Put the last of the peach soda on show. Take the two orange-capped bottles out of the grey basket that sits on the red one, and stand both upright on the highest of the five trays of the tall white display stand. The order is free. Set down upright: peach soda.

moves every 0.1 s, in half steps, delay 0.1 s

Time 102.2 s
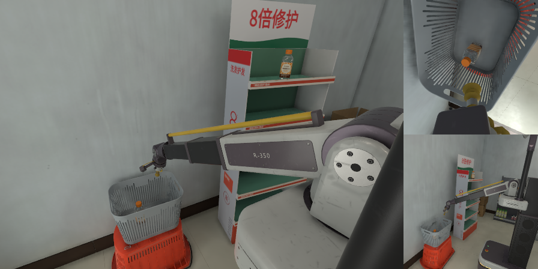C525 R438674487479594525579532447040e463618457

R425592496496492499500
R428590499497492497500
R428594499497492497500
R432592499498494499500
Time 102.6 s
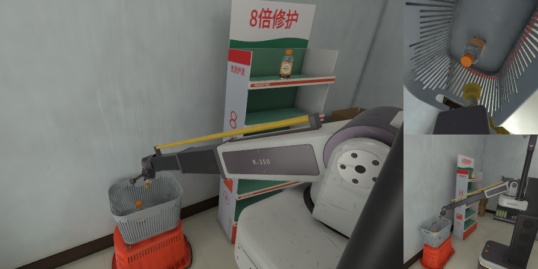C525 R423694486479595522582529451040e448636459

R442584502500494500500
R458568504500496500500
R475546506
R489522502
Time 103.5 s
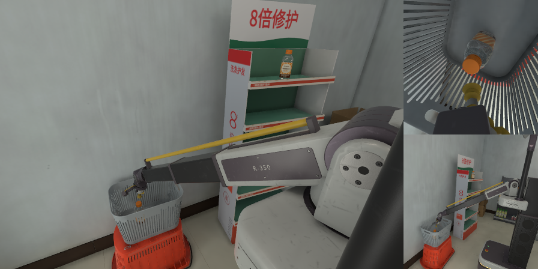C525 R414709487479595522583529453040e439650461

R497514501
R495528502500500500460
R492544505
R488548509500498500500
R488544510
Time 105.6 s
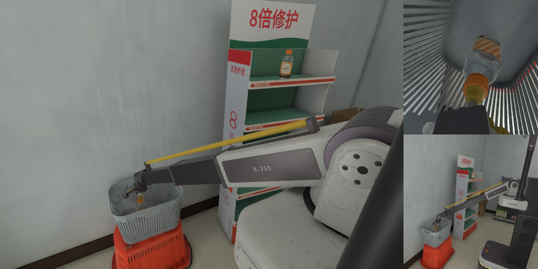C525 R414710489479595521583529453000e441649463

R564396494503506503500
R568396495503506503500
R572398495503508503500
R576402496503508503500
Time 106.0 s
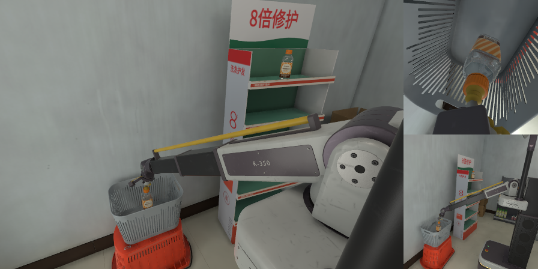C525 R428690488478595524581532450000e455630460

R576402496503508503500
R578404497504508501500
R578402497502508501500
R579404495502508501500
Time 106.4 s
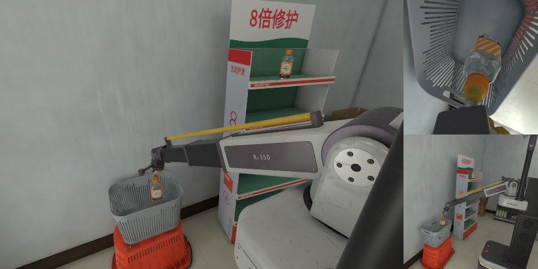C525 R443670487478594527577533446000e470612457

R577404494502508501500
R579404493500508500500
R579404495500508500500
R579404495500510500500
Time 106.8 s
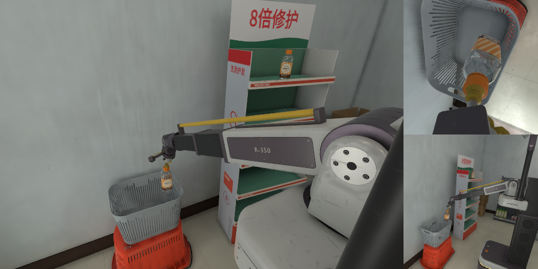C525 R459651486480594527574533442000e484595454

R579404495500510500500
R579404493500510500500
R579406493500510500500
R579406493500510500500
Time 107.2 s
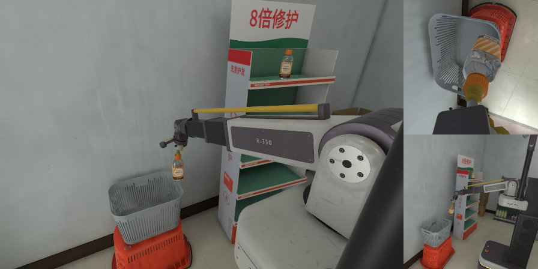C525 R475632485482594528570532436000e498577451

R579406493500510500500
R579406495500510500500
R579404495500510500500
R579404495500512500500
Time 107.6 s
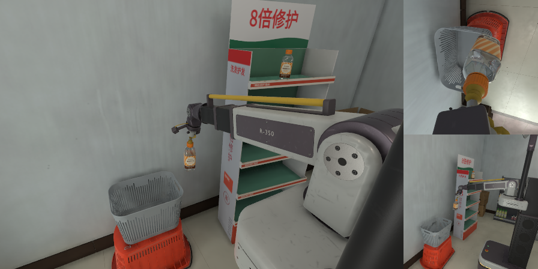C525 R491613484484595528565532431000e512561448

R579404495500512500500
R580406495500512500500
R580406497500512500500
R578406497502512501500
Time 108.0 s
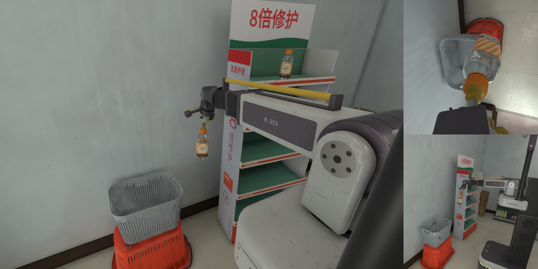C525 R507594483487595529559531426000e525545446

R578404497502512501500
R580404495500512500500
R580404495501514498500
R579404495501514498500
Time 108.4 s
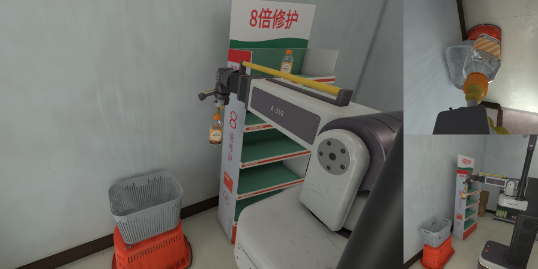C525 R523575482489595529553530421000e538529443

R579406493500514500500
R581406494500514500500
R583408494500514500500
R582406496500514500500
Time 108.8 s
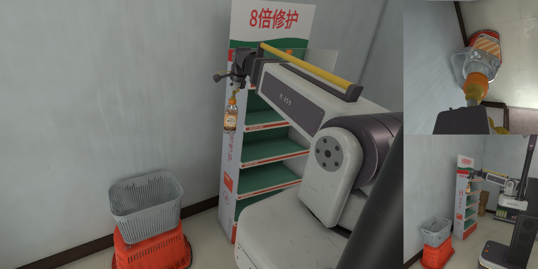C525 R540557480492595530545530416000e550514442

R582406498500514500500
R580404504503516499500
R578404507503516499500
R577404516502514501500
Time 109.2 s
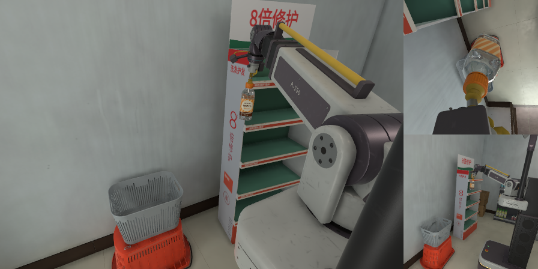C525 R556538480496595530536530412000e562498442

R576404524500514500500
R572402535501514498500
R567402544503512499500
R563406555502512501500
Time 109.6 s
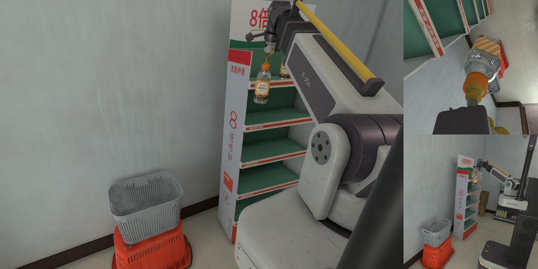C525 R571519485499595531527530409000e573481448

R559410566502510501500
R552418579503508499500
R548426590504508500500
R540442600
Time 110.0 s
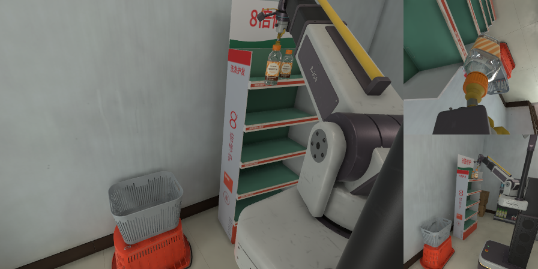C525 R582502498501595531521530407000e582466463

R533456608502504501500
R522480615498502499500
R514500618494502500500
R509522616491500501500
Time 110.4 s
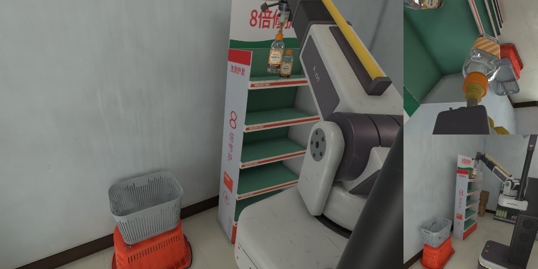C525 R588495520501595530519530406000e586460487

R503536608491500501500
R499546591491498501500
R496548575494498500500
R496546556
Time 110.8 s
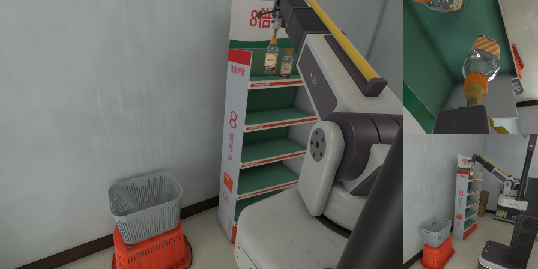C525 R589503541501597523519523405000e587467509

R496544541498500499500
R498534523
R498524510
R499512502
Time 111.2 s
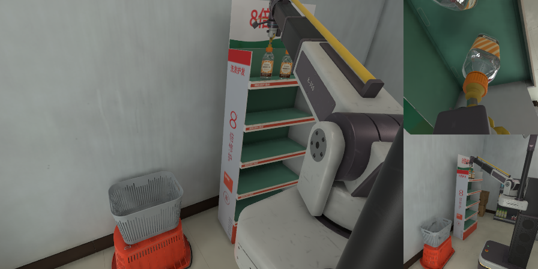C525 R588512549501598522519521404000e586473515

hold
hold
hold
R500498500
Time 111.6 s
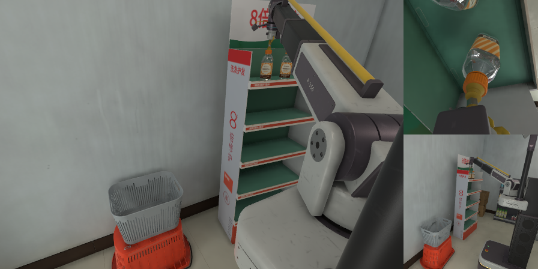C525 R588513549501598522519521404000e586474515

R500504500
R500508500
R500498500
hold
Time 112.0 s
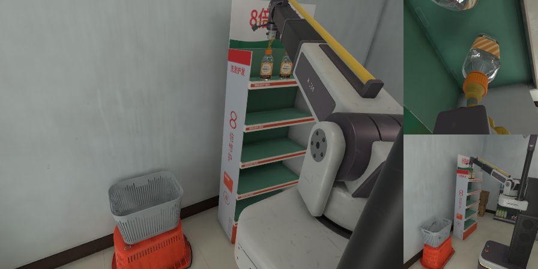C525 R588513549501598522519521404000e586474515

hold
hold
hold
hold
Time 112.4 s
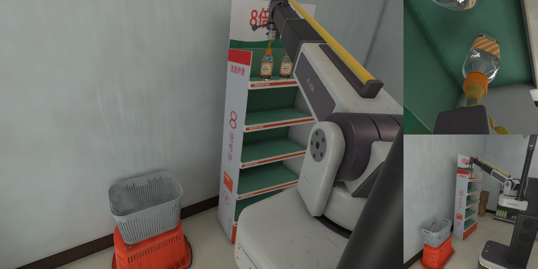C525 R588513549501598522519521404000e586474515

R500500500500500500530
hold
hold
hold
